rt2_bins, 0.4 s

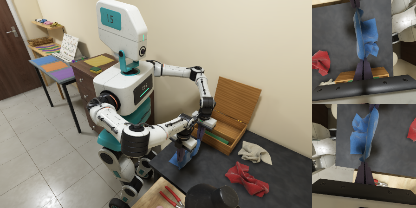R 406 -112 113, -1 0 -100, 95 -30 -1, 2. L 465 73 114, -1 0 -100, -96 30 1, 2. Base. Camera 543 -703 883, -35 74 -58, 91 42 0

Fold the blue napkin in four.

0 172 114 93 128 128 128 255 172 114 92 128 128 128 255 128 128 128
